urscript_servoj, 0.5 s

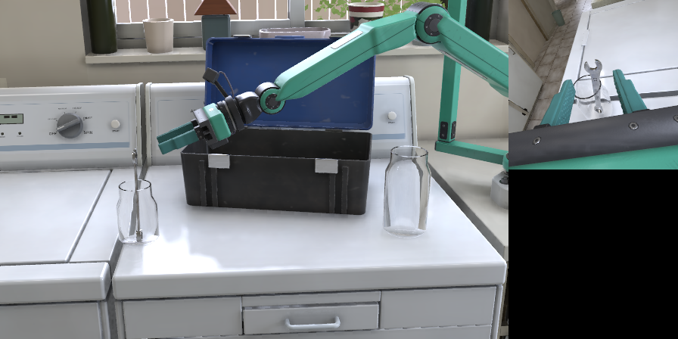R joints 36 52 65 -8 3, 656 -470 183, 77 -55 -34, -60 -80 -5, 51. Camera 1419 468 551, -69 -64 -33, -67 74 -2
servoj([0.6210, 0.9048, 1.1415, -0.1321, 0.0517])
rq_move(136)

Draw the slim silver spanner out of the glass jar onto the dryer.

servoj([0.6212, 1.0791, 0.8502, -0.0145, 0.0515])
